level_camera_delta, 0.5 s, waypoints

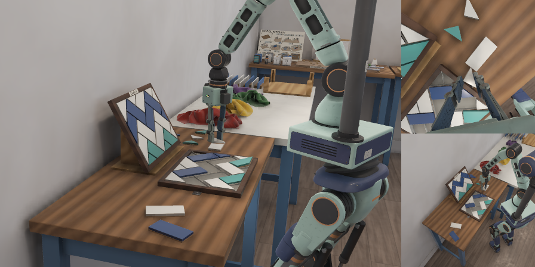R 74 485 1612, 0 100 0, 76 0 65, 30. Base. Camera 554, 1 29 96, 100 -4 0

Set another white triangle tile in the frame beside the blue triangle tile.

R450504448499435501494 B500499500
